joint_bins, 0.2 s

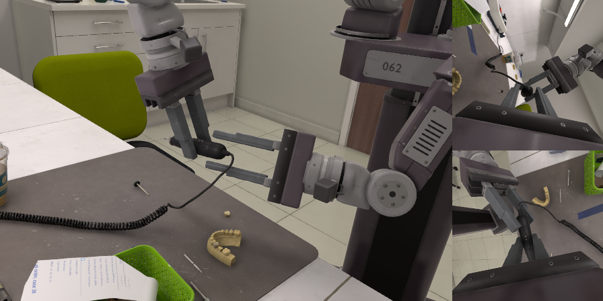R joints 30 64 61 7 72 -106, 442 -375 124, -19 24 -95, 93 -26 -25, 25. L joints -36 99 50 132 71 -94, 456 -329 132, 16 -99 5, -45 -3 90, 38. Torso joints 700. Camera 966 -87 393, -83 -37 -42, -44 90 7

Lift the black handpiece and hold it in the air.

128 128 128 128 128 128 0 125 135 110 128 120 135 88 128
